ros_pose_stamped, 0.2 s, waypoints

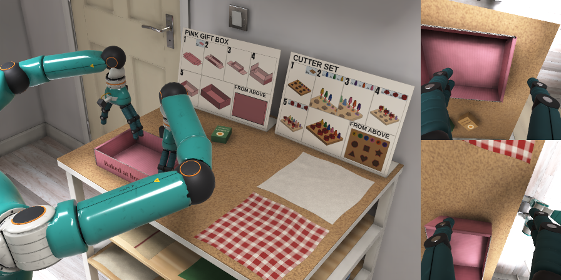R 558 -162 118, 1 1 -100, -96 -26 -1, 126, tips 0 -75 146, 12 74 147, -12 74 146. L 610 134 125, -1 0 -100, -12 99 0, 126, tips 0 75 145, 12 -74 146, -12 -74 147. Base. Camera -214 -934 897, 65 55 -53, 64 -76 0
right_pose: {position: {x: 0.5584, y: -0.1618, z: 0.1181}, orientation: {x: -0.795, y: 0.607, z: -0.001, w: 0.006}}
right_gripper: {position: 0.1261}
right_thumb: {thumb_x: 0.0000, thumb_y: -0.0751, thumb_z: 0.1457}
right_index: {index_x: 0.0115, index_y: 0.0742, index_z: 0.1465}
right_middle: {middle_x: -0.0115, middle_y: 0.0740, middle_z: 0.1465}
left_pose: {position: {x: 0.6096, y: 0.1343, z: 0.1253}, orientation: {x: 0.058, y: -0.998, z: -0.002, w: 0.004}}
left_gripper: {position: 0.1261}
left_thumb: {thumb_x: 0.0000, thumb_y: 0.0749, thumb_z: 0.1453}
left_index: {index_x: 0.0115, index_y: -0.0740, index_z: 0.1465}
left_middle: {middle_x: -0.0115, middle_y: -0.0739, middle_z: 0.1465}
base: {forward: 0.0000, left: 0.0000, turn_left: 0.000}

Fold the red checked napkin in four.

right_pose: {position: {x: 0.5583, y: -0.1624, z: 0.1180}, orientation: {x: -0.795, y: 0.607, z: 0.000, w: 0.007}}
right_thumb: {thumb_x: 0.0000, thumb_y: -0.0752, thumb_z: 0.1453}
right_index: {index_x: 0.0115, index_y: 0.0741, index_z: 0.1466}
right_middle: {middle_x: -0.0115, middle_y: 0.0739, middle_z: 0.1466}
left_pose: {position: {x: 0.6095, y: 0.1338, z: 0.1255}, orientation: {x: 0.058, y: -0.998, z: -0.003, w: 0.004}}
left_thumb: {thumb_x: 0.0000, thumb_y: 0.0756, thumb_z: 0.1450}
left_index: {index_x: 0.0115, index_y: -0.0743, index_z: 0.1462}
left_middle: {middle_x: -0.0115, middle_y: -0.0743, middle_z: 0.1464}
base: {forward: 0.0100, left: -0.0211, turn_left: 0.000}
